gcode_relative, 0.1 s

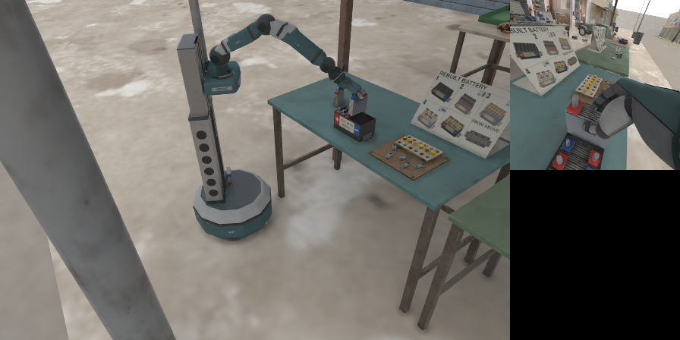R 761 -299 1043, 43 25 -87, 51 -86 0, 22, tips 14 27 124, 20 64 125, 3 64 126. Base. Camera 293 -1965 1919, -4 79 -61, 100 -1 -9

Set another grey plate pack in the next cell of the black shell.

G91 G1 X-0.9 Y0.0 Z-1.7 A0.0 B0.0 C0.0 S7.3
